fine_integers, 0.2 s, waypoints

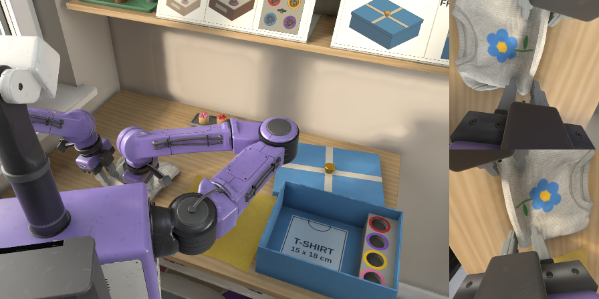R 365 -140 34, 22 1 -97, 79 -59 18, 28. L 433 -42 34, 6 -21 -98, -82 55 -17, 28. Base. Camera -447 -211 841, 76 -14 -64, -18 -98 1
36490,-13998,3433,26996,13786,3115,2798,43271,-4160,3409,14338,-27240,3381,2808,0,0,0

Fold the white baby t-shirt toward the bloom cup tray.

35973,-13618,4174,26847,13780,3220,2798,42812,-3843,4145,14331,-27228,3408,2807,28,0,-3
